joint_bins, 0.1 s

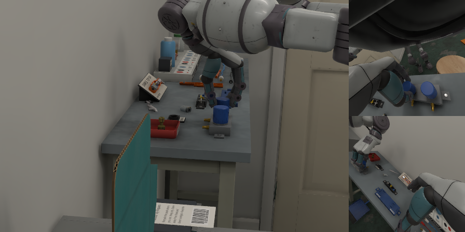R joints 112 69 -45 134 -105 99 -123, 593 -279 200, 0 0 -100, 100 0 0, 119, tips 21 -14 152, 30 130 154, 6 130 155. L joints 130 22 -91 71 128 -106 -111, 753 32 68, 0 -2 -100, 97 25 0, 27, tips 22 -34 153, 34 -82 154, 9 -81 154. Torso joints 283. Base. Camera 1140 1418 418, -18 -95 -27, -98 18 3

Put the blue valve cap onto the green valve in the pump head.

128 128 128 128 128 128 128 255 128 128 128 128 128 128 128 128 128 138 121 110 126 131 123 97 26 128 128 128 128 128 128 128 128 128 128 128 128 128
